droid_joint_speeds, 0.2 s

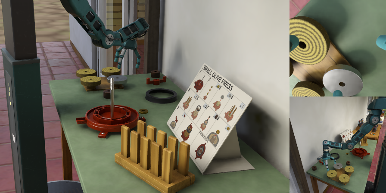R joints -19 34 70 47 -102 110, 477 237 100, -18 5 -98, 22 -97 -9, 128, tips 0 -72 152, 63 36 152, -63 36 152. Torso joints 702. Base. Camera -460 -1731 723, 45 82 -35, 88 -47 3

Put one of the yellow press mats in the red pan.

[-0.21, -0.14, 0.31, -0.21, 0.18, 0.10, 0.13, 0.000, 0.000, 0.000, 0.000, 0.000, 0.000, 0.000, 0.000, 0.000, 0.000, 0.000, 0.000, 0.00]
